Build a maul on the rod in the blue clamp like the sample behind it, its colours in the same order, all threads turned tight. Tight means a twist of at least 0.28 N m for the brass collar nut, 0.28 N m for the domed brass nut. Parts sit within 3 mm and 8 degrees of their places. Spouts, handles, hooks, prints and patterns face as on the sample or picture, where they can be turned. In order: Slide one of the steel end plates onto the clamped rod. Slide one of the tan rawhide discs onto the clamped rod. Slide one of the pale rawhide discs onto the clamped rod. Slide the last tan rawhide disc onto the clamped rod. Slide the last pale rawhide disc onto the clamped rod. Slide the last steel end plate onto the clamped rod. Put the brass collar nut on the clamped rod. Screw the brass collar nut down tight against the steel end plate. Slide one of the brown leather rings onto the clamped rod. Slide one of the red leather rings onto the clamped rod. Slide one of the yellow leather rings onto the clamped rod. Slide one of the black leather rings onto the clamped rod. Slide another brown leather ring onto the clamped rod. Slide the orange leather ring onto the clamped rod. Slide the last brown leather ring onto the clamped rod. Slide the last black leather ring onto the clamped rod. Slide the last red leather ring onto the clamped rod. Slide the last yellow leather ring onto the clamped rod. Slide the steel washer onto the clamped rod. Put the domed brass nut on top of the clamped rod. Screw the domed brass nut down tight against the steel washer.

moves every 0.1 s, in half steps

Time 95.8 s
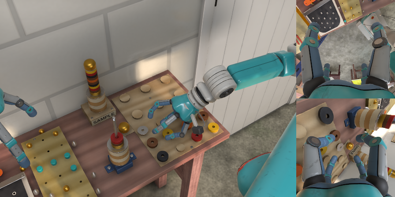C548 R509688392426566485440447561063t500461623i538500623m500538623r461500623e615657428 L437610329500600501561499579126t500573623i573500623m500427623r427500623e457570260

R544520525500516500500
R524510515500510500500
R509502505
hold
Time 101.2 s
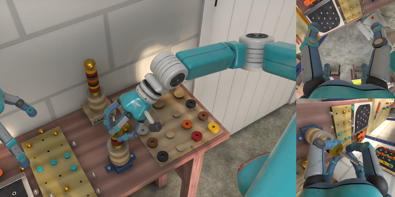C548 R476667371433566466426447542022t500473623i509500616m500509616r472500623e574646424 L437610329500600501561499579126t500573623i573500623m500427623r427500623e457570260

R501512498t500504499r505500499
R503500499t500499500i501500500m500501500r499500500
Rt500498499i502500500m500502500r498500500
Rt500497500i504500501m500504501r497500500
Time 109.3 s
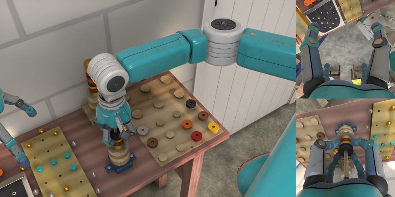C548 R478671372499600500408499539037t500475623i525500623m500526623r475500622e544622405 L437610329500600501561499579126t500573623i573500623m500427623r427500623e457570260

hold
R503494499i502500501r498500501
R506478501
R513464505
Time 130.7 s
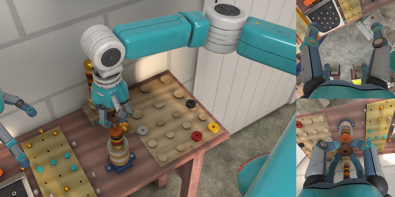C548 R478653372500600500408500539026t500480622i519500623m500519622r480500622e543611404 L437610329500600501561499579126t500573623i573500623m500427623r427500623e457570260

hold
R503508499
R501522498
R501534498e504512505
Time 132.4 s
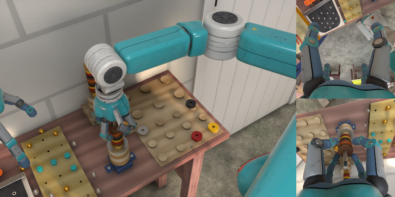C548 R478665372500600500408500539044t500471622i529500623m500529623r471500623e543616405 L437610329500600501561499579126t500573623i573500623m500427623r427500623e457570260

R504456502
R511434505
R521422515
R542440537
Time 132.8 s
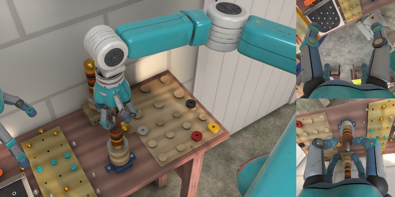C548 R480652374500600500408500539044t500471623i529500623m500529623r471500623e544610407 L437610329500600501561499579126t500573623i573500623m500427623r427500623e457570260

R559470555e551482562
R567508563e566488572
R567534561
R563552557
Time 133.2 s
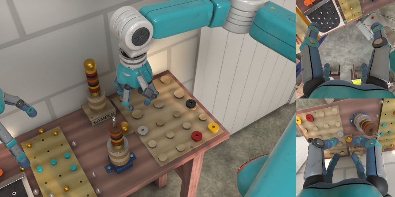C548 R493653387499600500408499539044t500471623i529500623m500529623r471500623e557609421 L437610329500600501561499579126t500573623i573500623m500427623r427500623e458571260

R559556555
R558562554
R559564552
R557564551
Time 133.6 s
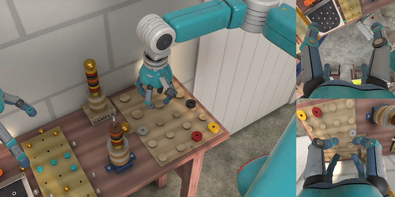C548 R505666399499600500408499539044t500471623i529500623m500529623r471500623e571617430 L437610329500600501561499579126t500573623i573500623m500427623r427500623e458571260

R555564551
R557566551
R557566551
R557562551
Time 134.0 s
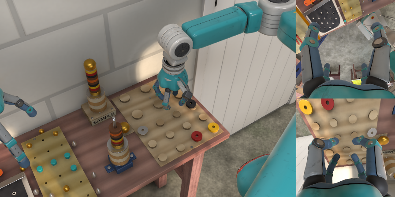C548 R517681410500600500408500539044t500471623i529500623m500529623r471500623e585624436 L437610329500600501561499579126t500573623i573500623m500427623r427500623e458571260

R556560553
R557556551
R553548550
R544534541
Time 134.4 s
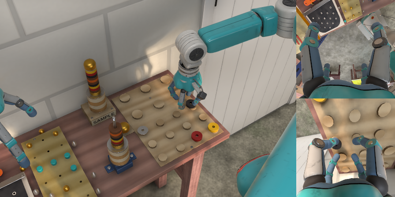C548 R528692420500600500408500539044t500471623i529500623m500529623r471500623e599628438 L437610329500600501561499579126t500573623i573500623m500427623r427500623e458571260

R532520530
R519508516
hold
hold
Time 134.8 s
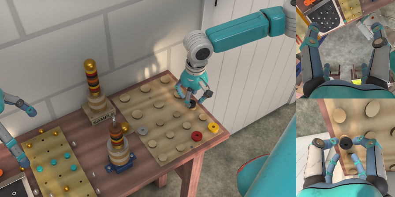C548 R533697426499600500408500539044t500471623i529500623m500529623r471500623e604628439 L437610329500600501561499579126t500573623i573500623m500427623r427500623e458571260

hold
R499508497
R500518496
R502522496
R501520498t500505500i496500500m500497500r503500500
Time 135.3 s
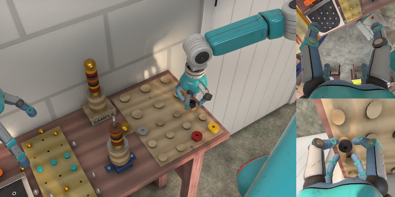C548 R533700425499600500408500539044t500471623i529500623m500529623r471500623e603630438 L437610329500600501561499579126t500573623i573500623m500427623r427500623e458571260

R501512498t500512500i489500500m500489500r511500500
R501504498t500512500i489500501
Rt500506500i493500500m500490500r511500500
Rt500501499m500501500r502500500
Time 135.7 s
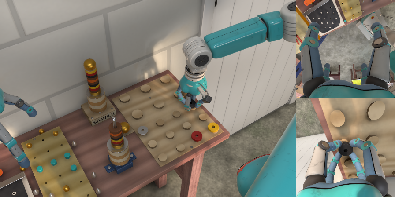C548 R533702425500600500408500539028t500480624i521500624m500522624r479500624e603631438 L437610329500600501561499579126t500573623i573500623m500427623r427500623e458571260

Rt500507497i492500496m500492497r507500497
Rt500512494i485500492m500485492r514500492
R500496500t500516492i480500489m500479489r520500489
R497482496t500515493r519500490
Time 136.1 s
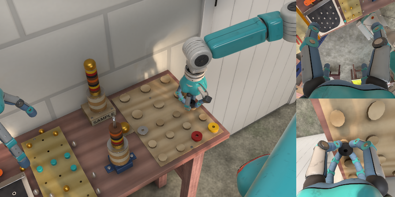C548 R533702425500600500408500539026t500481623i519500623m500520622r480500623e603631438 L437610329500600501561499579126t500573623i573500623m500427623r427500623e458571260

R489464490m500481491
R478444477
R465432462i481500491
R454426454
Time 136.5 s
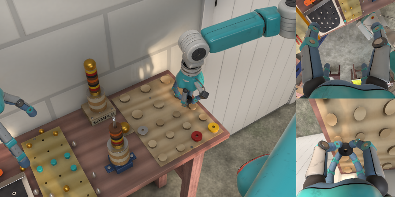C548 R528692421499600500408499539026t500481623i519500623m500520622r480500623e599627438 L437610329500600501561499579126t500573623i573500623m500427623r427500623e458571260

R448428449
R445430445
R444430442
R442434441
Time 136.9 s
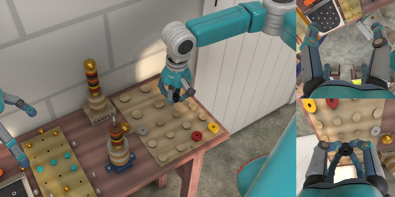C548 R516677409500600500408500539026t500481623i519500623m500520622r480500623e585623436 L437610329500600501561499579126t500573623i573500623m500427623r427500623e458571260

R441436443e426470473
R441438440e426468469
R439440440e427472463
R438442437e427472458
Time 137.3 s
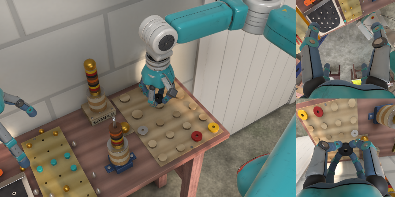C548 R504664397500600500408500539025t500481623i519500623m500520622r480500623e569617429 L437610329500600501561499579126t500573623i573500623m500427623r427500623e458570260

R437444439
R438450437
R434448435
R436460436
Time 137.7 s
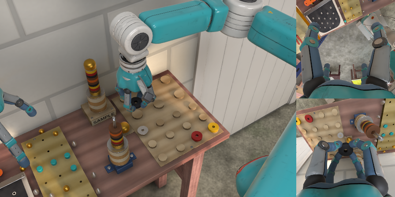C548 R490653383500600500408500539025t500481623i519500623m500520622r480500623e553611417 L437610329500600501561499579126t500573623i573500623m500427623r427500623e458572261

R439470440
R452486453
R468498466
R484502483
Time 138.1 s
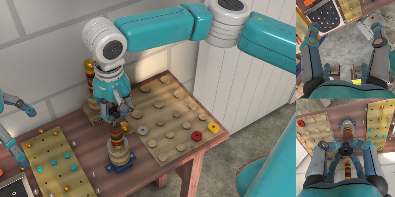C548 R479650374500600500408500539025t500481623i519500623m500520622r480500623e543608405 L437610329500600501561499579126t500573623i573500623m500427623r427500623e458572261

hold
hold
hold
hold
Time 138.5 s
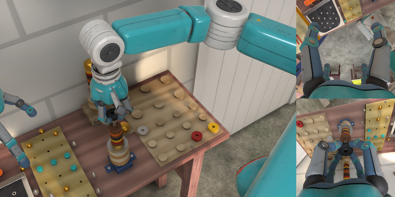C548 R478651372500600500408500539025t500481623i519500623m500520622r480500623e543608404 L437610329500600501561499579126t500573623i573500623m500427623r427500623e458572261

R504500497
R504502497
R503508499
R501510498
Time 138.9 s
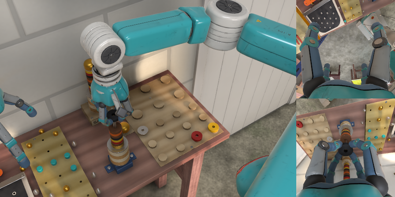C548 R478652372500600500408500539025t500481623i519500623m500520622r480500622e543609404 L437610329500600501561499579126t500573623i573500623m500427623r427500623e458572261

R501508498
hold
hold
hold
R503506499
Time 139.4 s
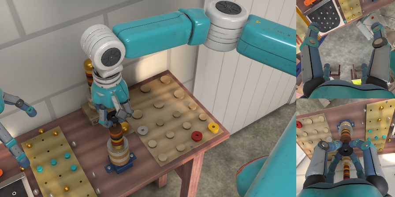C548 R478653372500600500408500539025t500481623i519500623m500520622r480500622e543610404 L437610329500600501561499579126t500573623i573500623m500427623r427500623e458572261

R503516499
R503526499
R501532498
R501528498
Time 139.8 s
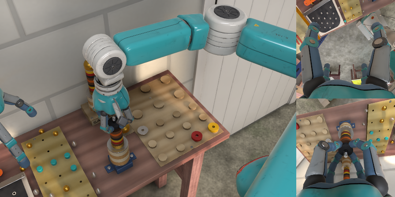C548 R478659372500600500408500539025t500481623i519500623m500520622r480500622e543613405 L437610329500600501561499579126t500573623i573500623m500427623r427500623e458572261

R501520498t500510495i486500493m500485493r514500493
R503510499t500504498i495500498m500495498r505500498
Rt500499500i501500500m500501500r499500500
R502500501t500498500i502500500m500502500r498500500
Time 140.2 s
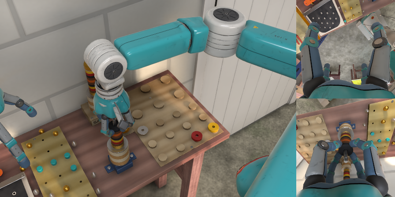C548 R478662372500600500408500539029t500480623i521500623m500522623r478500623e543615405 L437610329500600501561499579126t500573623i573500623m500427623r427500623e458572261

Rt500497500i503500500m500503500r497500500
Rt500496500i504500500m500504500r496500500
Rt500492500i508500500m500508500r492500500
R501496498m500505500r495500500
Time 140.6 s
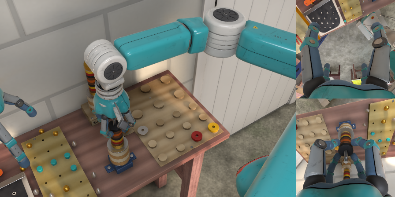C548 R478662372500600500408500539040t500474623i526500623m500527623r473500623e543615405 L437610329500600501561499579126t500573623i573500623m500427623r427500623e458572261

hold
R501494498i502500500r499500500
R504478500
R514462503
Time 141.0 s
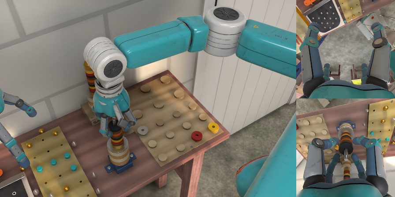C548 R478661372500600500408500539045t500471623i529500623m500529623r471500623e543614405 L437610329500600501561499579126t500573623i573500623m500427623r427500623e458572261

R543470513
R571496523
R586528530
R586550530e564534564
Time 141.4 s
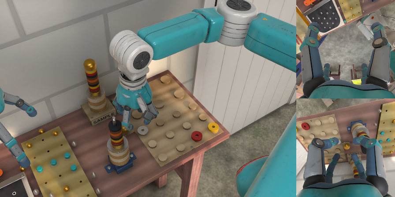C548 R493661378499600500408499539045t500471623i529500623m500529623r471500623e552615416 L437610329500600501561499579126t500573623i573500623m500427623r427500623e458572261

R583564527e567532559
R581566526e565536549
R580570528
R578568527
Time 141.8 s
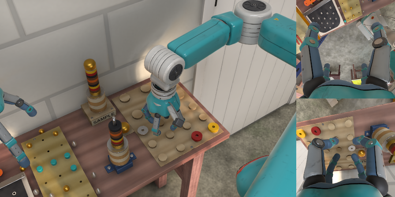C548 R511676384499600500408499539045t500471623i529500623m500529623r471500623e566623427 L437610329500600501561499579126t500573623i573500623m500427623r427500623e458571261

R578570527
R578566527
R578564527
R575556525
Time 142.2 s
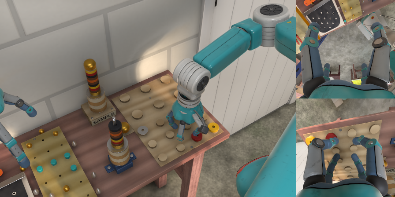C548 R527691389499600500408500539045t500471623i529500623m500529623r471500623e583631434 L437610329500600501561499579126t500573623i573500623m500427623r427500623e458572261

R562540520
R546526515
R525512508
hold
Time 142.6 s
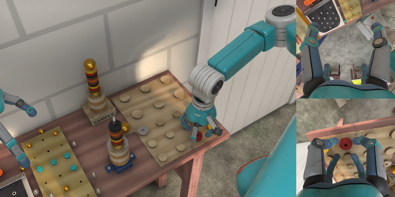C548 R535696392499600500408500539045t500471623i529500623m500529623r471500623e593633436 L437610329500600501561499579126t500573623i573500623m500427623r427500623e458572261

hold
hold
hold
R501508498
R501518498
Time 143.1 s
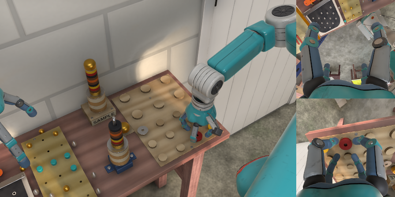C548 R535697392499600500408500539045t500471623i529500623m500529623r471500623e593634436 L437610329500600501561499579126t500573623i573500623m500427623r427500623e458571261

R501522498
R501520498t500504500i496500500m500497500r503500500
R501512498t500512500i488500500m500489500r511500500
R501504498t500512500i488500500
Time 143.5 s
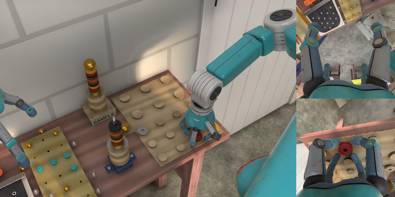C548 R535701392500600500408500539037t500475623i526500623m500526623r474500623e593636436 L437610329500600501561499579126t500573623i573500623m500427623r427500623e458572260

Rt500504500i494500500m500494500r506500500
Rt500504498i494500497m500494497r506500497
Rt500508495i488500494m500487494r512500494
Rt500513493i483500491m500482491r517500491
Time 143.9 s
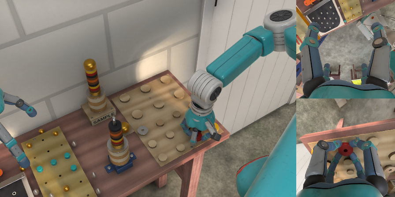C548 R535702392499600500408500539027t500480623i520500623m500521623r479500623e593637436 L437610329500600501561499579126t500573623i573500623m500427623r427500623e458572260

R500494500r517500492
R496480498i483500492r517500492
R489464495
R476444490i483500491m500482491
